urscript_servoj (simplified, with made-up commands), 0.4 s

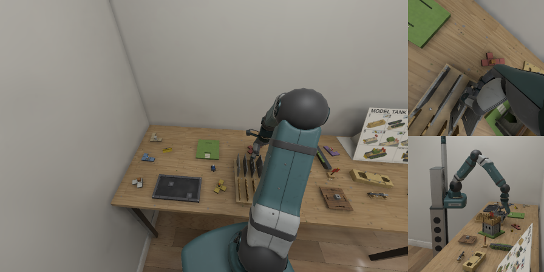R joints 32 32 106 41 -4, 440 -225 872, -53 29 -80, 70 -38 -60, 0, tips 35 36 106, 20 34 105, 6 43 74. Torso joints 598. Base. Camera 19 153 1552, 68 -17 -71, -24 -97 0
servoj([0.5631, 0.5647, 1.8529, 0.7242, -0.0625])
rq_move(255)
set_thumb([0.035, 0.036, 0.106])
set_index([0.020, 0.034, 0.105])
set_middle([0.006, 0.043, 0.074])
set_torso([0.598])
set_base([0.000, 0.000, 0.0000])

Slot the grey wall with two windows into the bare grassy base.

servoj([0.5366, 0.4571, 1.8039, 0.8797, -0.0882])
set_thumb([0.029, 0.036, 0.107])
set_index([0.020, 0.035, 0.106])
